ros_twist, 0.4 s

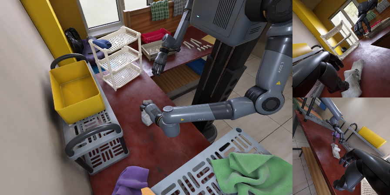R 227 -219 101, 21 14 -97, 80 54 25, 52, tips 17 13 123, 27 81 125, 6 81 124, -16 81 121. L 443 20 69, 6 -50 -87, -11 86 -50, 46, tips 17 -15 124, 26 -78 125, 6 -78 124, -15 -79 121. Base. Camera 666 444 743, -29 -59 -75, -88 47 -3

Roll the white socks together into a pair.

right_twist: {linear: {x: 0.000, y: 0.000, z: 0.000}, angular: {x: 0.00, y: 0.00, z: 0.00}}
right_gripper: {position: 0.052}
right_thumb: {thumb_x: 0.000, thumb_y: 0.000, thumb_z: 0.000}
right_index: {index_x: 0.000, index_y: 0.000, index_z: 0.000}
right_middle: {middle_x: 0.000, middle_y: 0.000, middle_z: 0.000}
right_ring: {ring_x: 0.000, ring_y: 0.000, ring_z: 0.000}
left_twist: {linear: {x: -0.002, y: 0.047, z: -0.005}, angular: {x: 0.02, y: -0.01, z: 0.30}}
left_gripper: {position: 0.046}
left_thumb: {thumb_x: 0.000, thumb_y: 0.000, thumb_z: 0.000}
left_index: {index_x: 0.000, index_y: 0.000, index_z: 0.000}
left_middle: {middle_x: 0.000, middle_y: 0.000, middle_z: 0.000}
left_ring: {ring_x: 0.000, ring_y: 0.000, ring_z: 0.000}
cmd_vel: {linear: {x: 0.000, y: 0.000}, angular: {z: 0.000}}
